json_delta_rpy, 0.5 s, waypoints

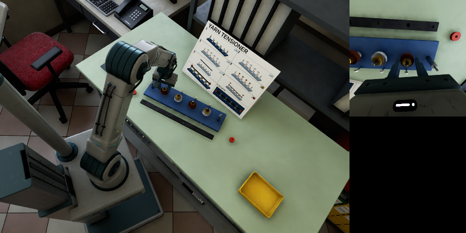R 438 286 63, 0 0 -100, -71 71 0, 39. Base. Camera 145 -299 1040, 25 38 -89, 90 -42 7

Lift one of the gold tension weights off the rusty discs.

{"arm": {"position": {"x": -0.2, "y": -0.5, "z": 0.5}, "grip": 0.14}}
